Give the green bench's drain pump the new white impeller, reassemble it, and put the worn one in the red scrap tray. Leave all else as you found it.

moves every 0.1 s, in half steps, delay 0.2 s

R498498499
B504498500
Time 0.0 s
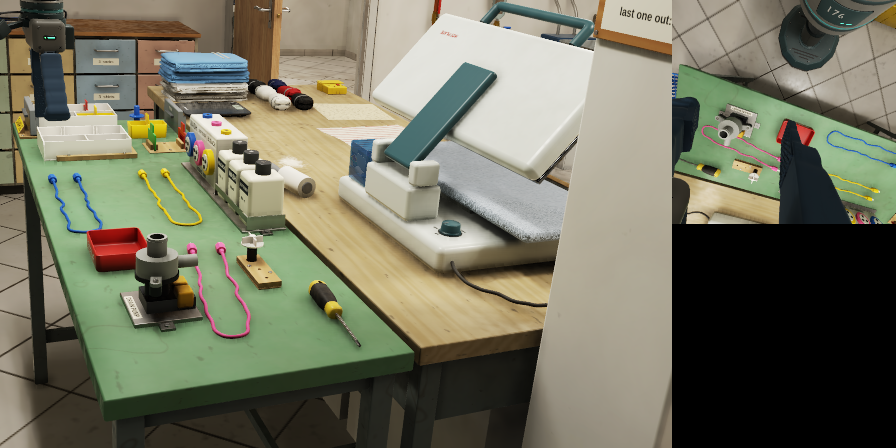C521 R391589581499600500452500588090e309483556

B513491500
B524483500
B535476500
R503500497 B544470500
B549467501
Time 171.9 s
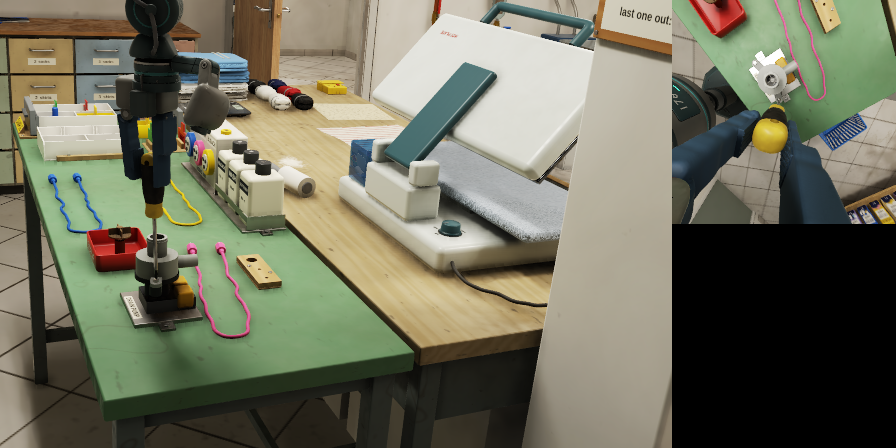C521 R443603551503600497596496472031e362484547

R501496509500380500500
R498496512500380500500
R494498511500380500500
R492498510500380500500
R491498508500380500500
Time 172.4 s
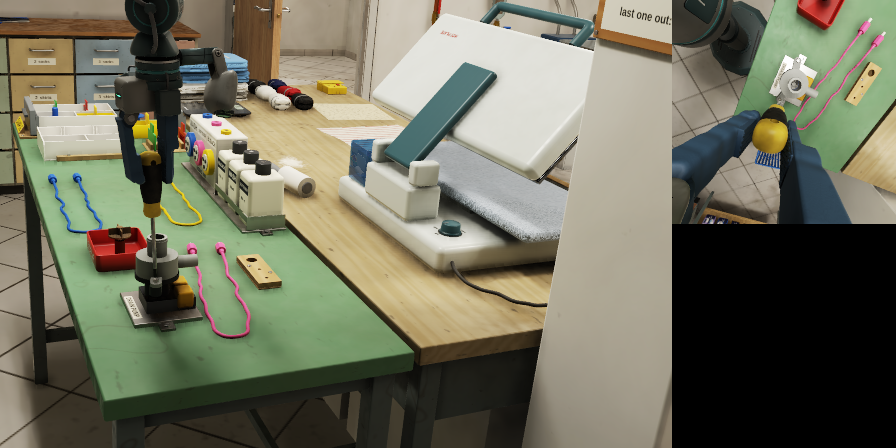C521 R444603553504600501569497573031e362484547

R489496507500380500500
R487498506500380500500
R486498504499380502500
R487498502499380502500
R488496498500380500500
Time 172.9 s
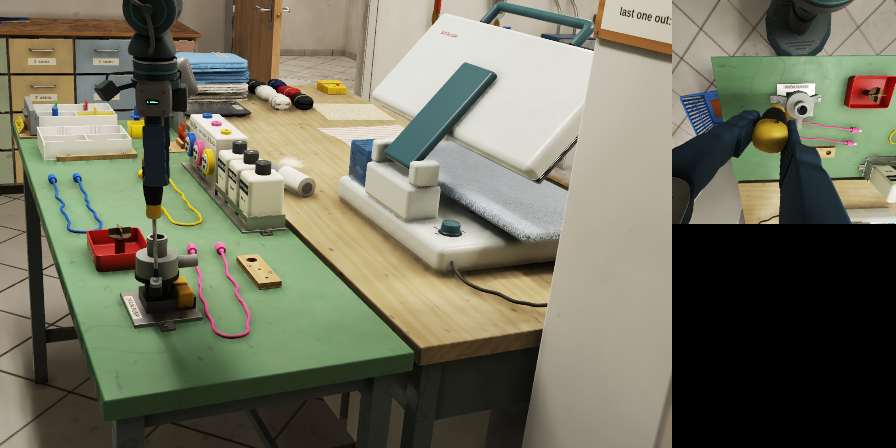C521 R441603555501600504465496594031e362484547

R489498496500380500500
R489498494498380499500
R490498492498380499500
R492496491498380499500
R495496490498380499500
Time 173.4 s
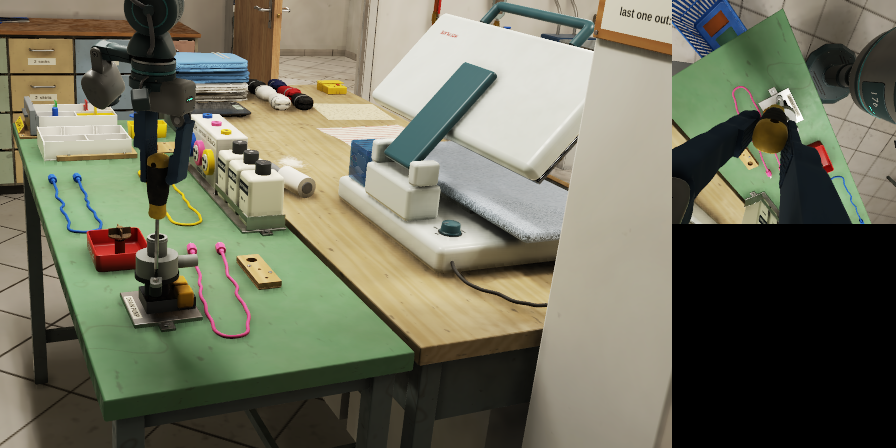C521 R439603554497600502401497510031e362484547

R497498490497380501500
R499498491497380501500
R501498492500380500500
R503498491501388498500
R500506494499428497500
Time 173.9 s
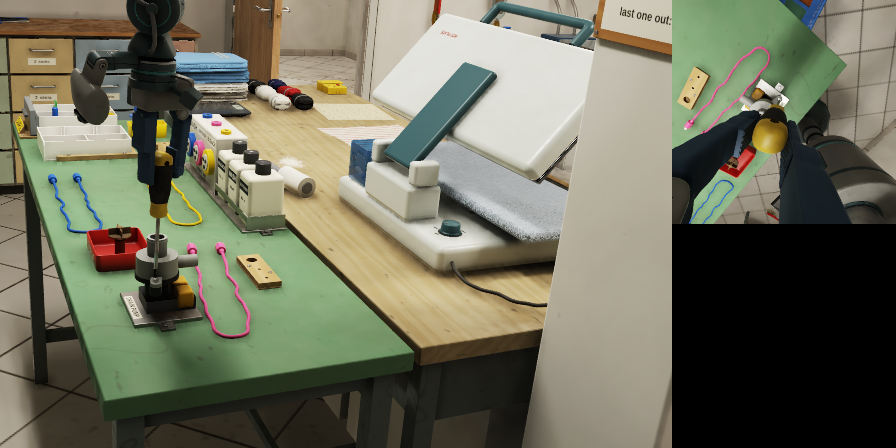C521 R439603551496600498447496415031e363484547

R498512499498482499500
R494510504500546500500
R493504508500594500500
R492504510501616498500
R494504511503622499500
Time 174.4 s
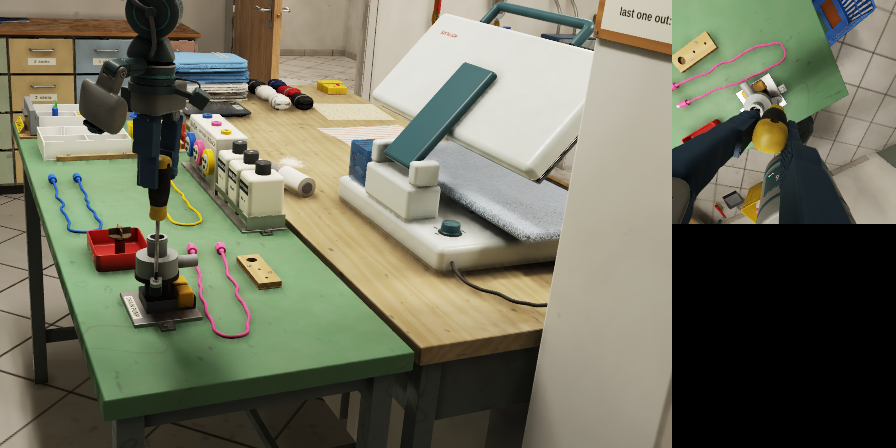C521 R439605551497600498445496417031e364485547

R497504509503624499500
R501504511503622499500
R503504510503622499500
R506504508501622498500
R506504506501622498500
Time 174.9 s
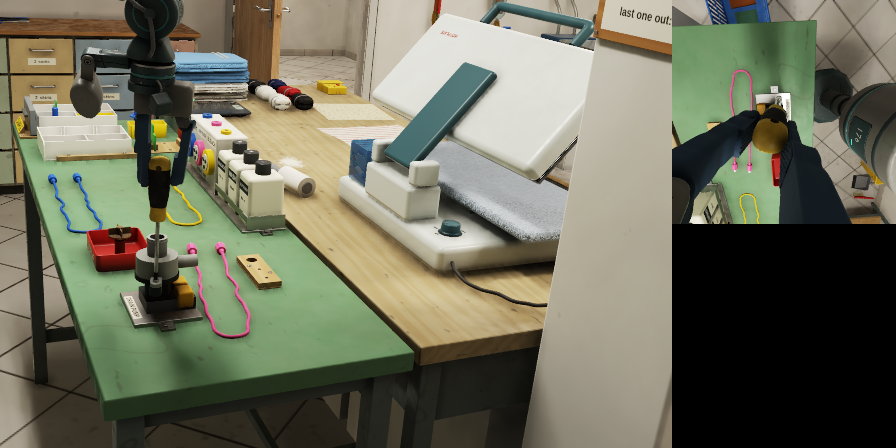C521 R439605554497600502401496513031e364485547

R507504504501622498500
R508504503501622498500
R509504499501622498500
R508504496501624498500
R506504494501624498500
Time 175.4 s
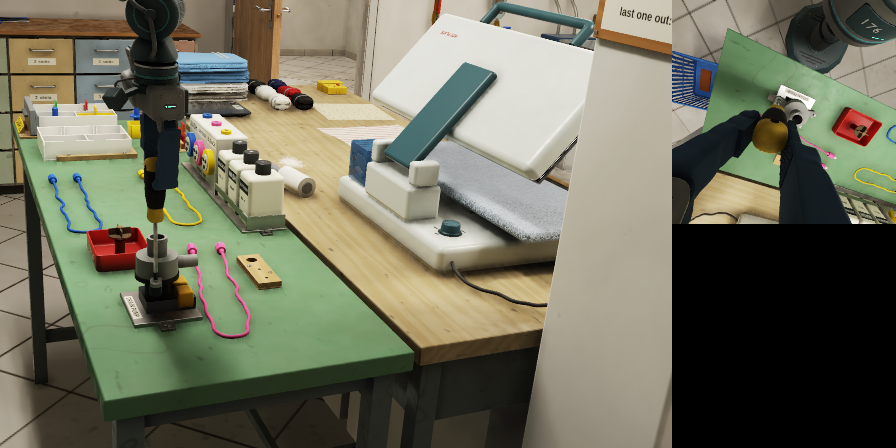C521 R442605555500600504467496594031e364485547

R504504493499622497500
R505504491499622497500
R503504491500622500500
R502504488500622500500
R498504489500622500500
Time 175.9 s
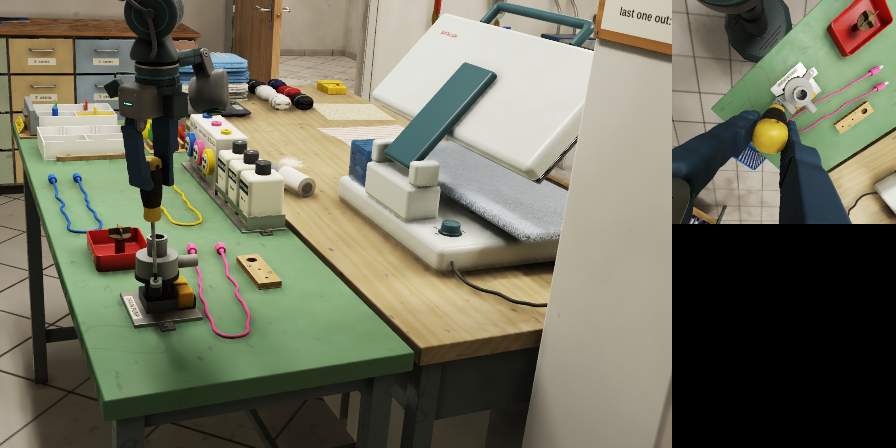C521 R444605553504600502571496570031e364485547

R493504489498622499500
R491504490498622499500
R491504490500614500500
R494504494500574500500
hold
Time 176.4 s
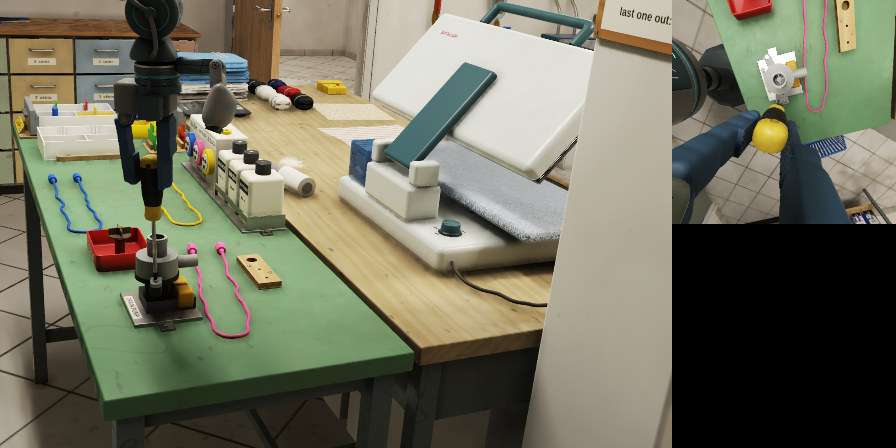C521 R443605551503600498595496470031e363485547

R496504501498506499500
hold
hold
R496494499
R498486499500492500500
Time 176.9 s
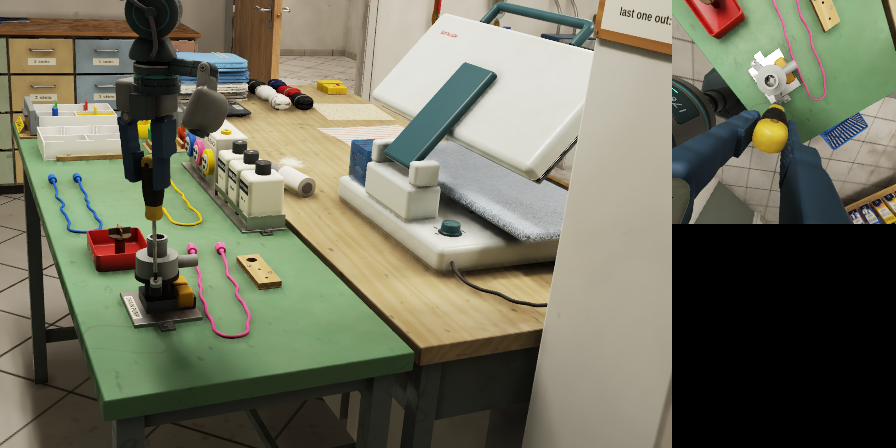C521 R443605551503600497591496458031e363485547

R499486502500452500500
R502492507500406500500
R501496509500384500500
R501498511500380500500
R498498512500380500500
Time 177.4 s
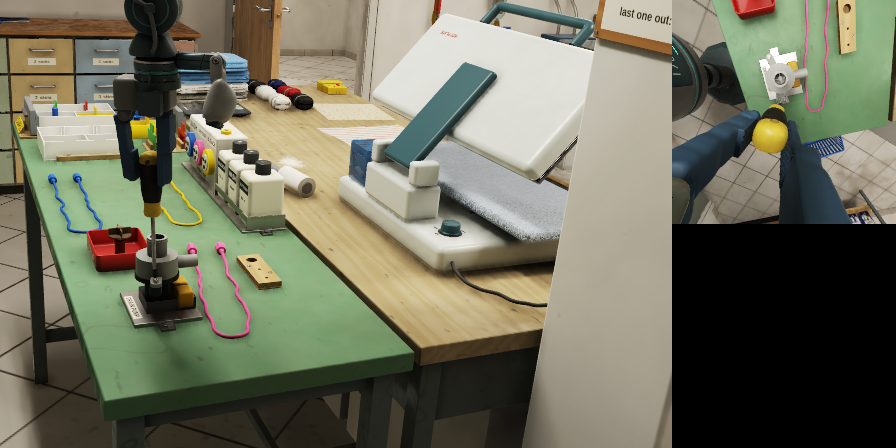C521 R444603552504600499599496514031e362484547

R494496511500380500500
R492496510500380500500
R491498508500380500500
R489498507500380500500
R488498504500380500500
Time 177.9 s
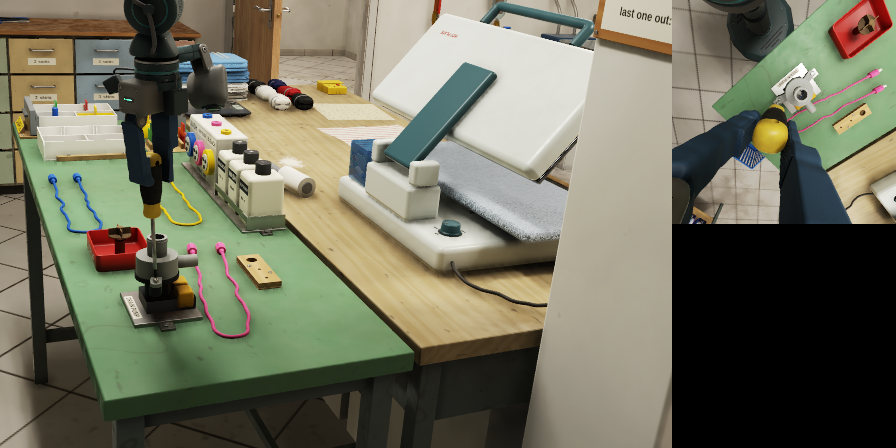C521 R443603554503600503531496595031e362484547

R486496504500380500500
R487498502499380502500
R488498498497380501500
R489498496498380499500
R489496494500380500500
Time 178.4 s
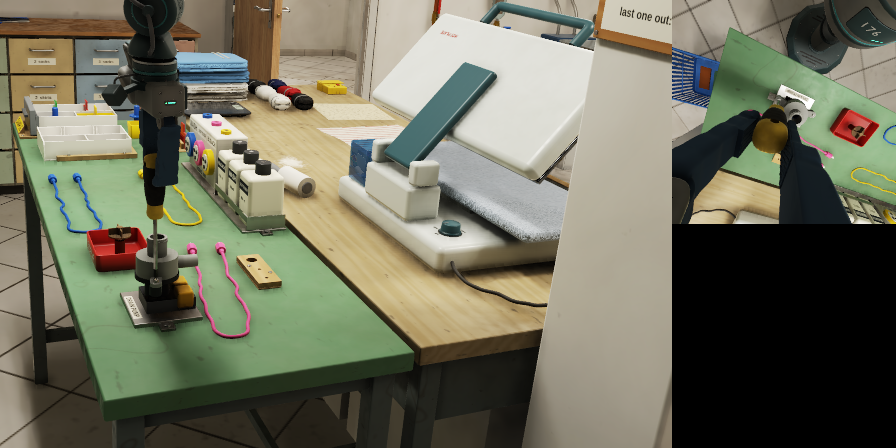C521 R441603555498600504428496570031e363484547

R490496492500380500500
R492498491498380499500
R494498492498380499500
R497498490498380499500
R499498489498380499500
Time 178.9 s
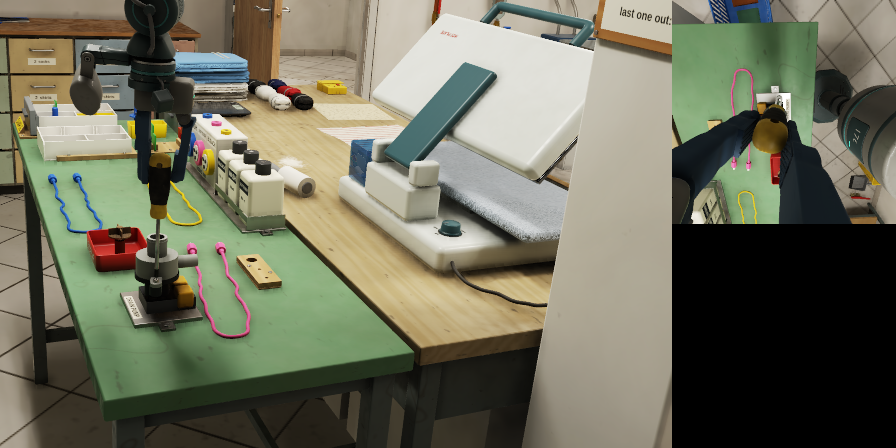C521 R439603553496600501406497466031e363484547

R501498490498380499500
R503498492498388499500
R501504496500430500500
R498512499500482500500
R495510503500542500500
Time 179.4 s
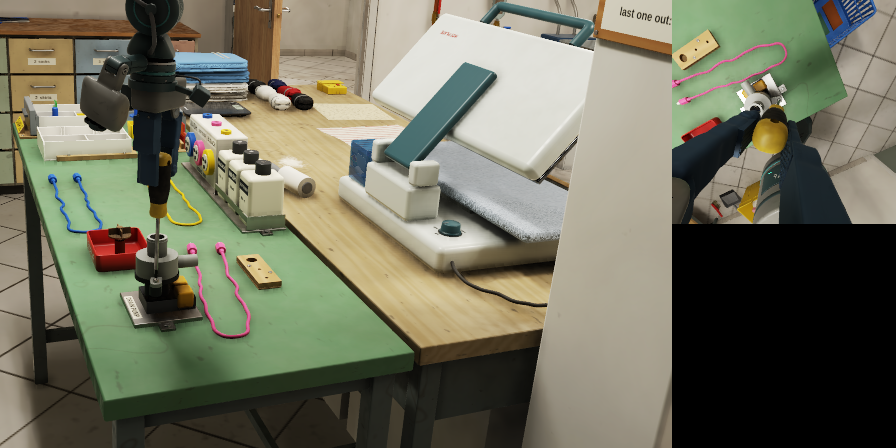C521 R440604550498600497474496403031e363484547

R491504508501586498500
R492504510500608500500
R494504511502612501500
R497504509503614499500
R499504510503614499500
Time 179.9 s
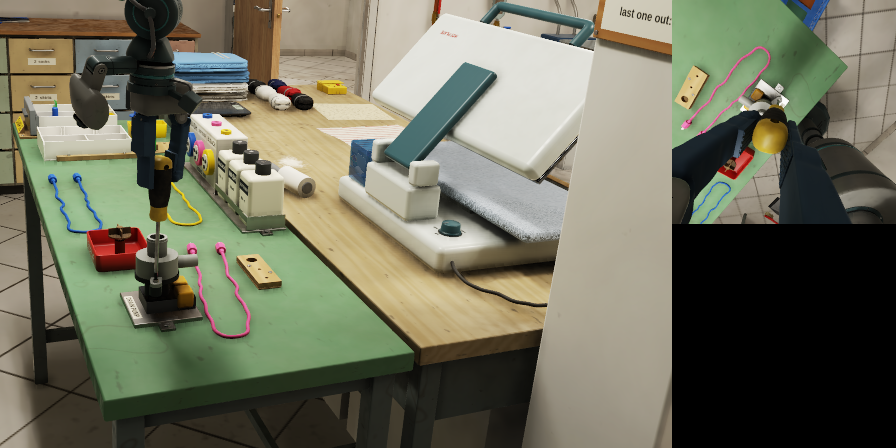C521 R439605552496600499418496444031e364485547

R501504509503614499500
R504504508501614498500
R504504508501614498500
R506504506501614498500
R507504504501614498500
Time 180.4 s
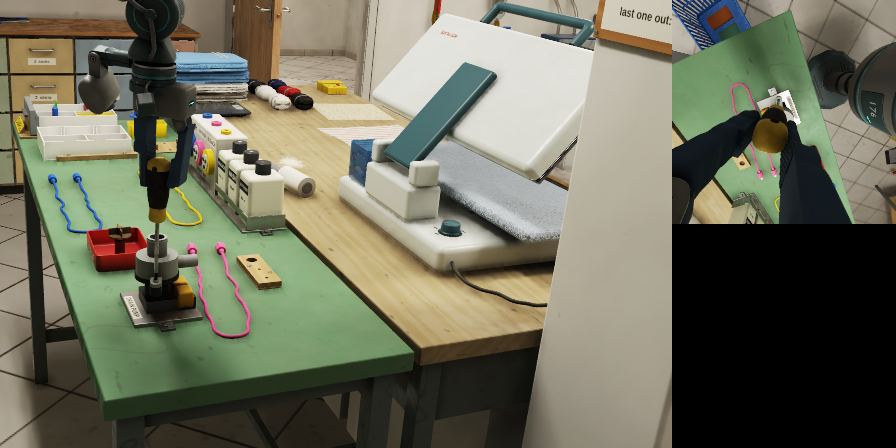C521 R440605554497600503410496542031e364485547

R508504501501612498500
R507504498501612498500
R508504496501614498500
R506504496499614497500
R504504493499614497500
